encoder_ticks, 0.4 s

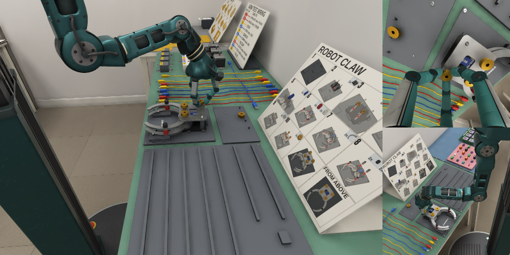R joints -3 -5 104 -22 -65 -145, 408 -21 70, 0 1 -100, -87 49 1, 19, tips 0 -18 152, 16 9 152, -15 9 152. Torso joints 811. Base. Camera 17 -581 446, 43 69 -58, 84 -54 -2
2019,1989,3228,1802,1308,400,19,0,-18,152,16,9,152,-15,9,152,811,0,0,2048

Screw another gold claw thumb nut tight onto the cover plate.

1950,2089,3117,1591,963,964,5,0,-10,148,7,3,147,-4,2,146,811,0,0,2048
